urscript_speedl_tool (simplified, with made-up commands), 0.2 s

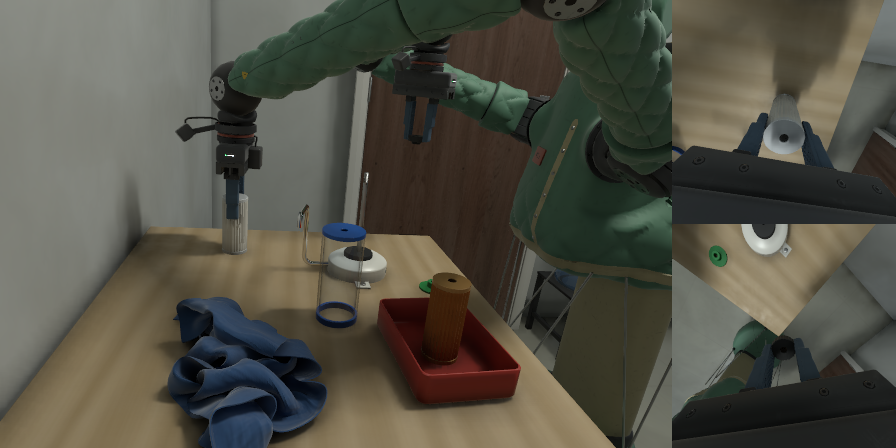R 172 113 919, 0 100 0, -86 0 51, 29. L -163 255 795, 0 100 0, -4 0 100, 44. Base. Camera 339, 3 32 95, 100 -8 0

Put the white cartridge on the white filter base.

right: speedl(in_tool([0.000, 0.000, 0.000, 0.00, 0.00, 0.00]), a=5)
right: rq_move(252)
left: speedl(in_tool([0.000, -0.001, -0.015, 0.00, 0.00, 0.00]), a=5)
left: rq_move(175)
set_base([0.000, 0.000, 0.00])
